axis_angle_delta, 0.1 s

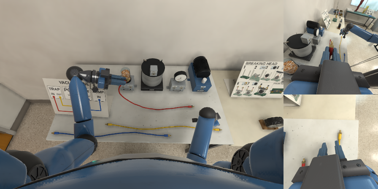R 361 -474 93, 11 -57 -81, -98 -19 0, 28. L 502 80 355, 5 -94 -34, -100 -5 0, 14. Base. Camera 97 -2 898, 51 -2 -86, -3 -100 0

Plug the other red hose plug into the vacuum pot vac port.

right position: 3.6 2.7 -0.6; rotation: 0.45 -0.01 -0.89 3.4
left position: 0.1 0.0 0.0; gripper: 0.0
base: 0.0 0.0 0.0
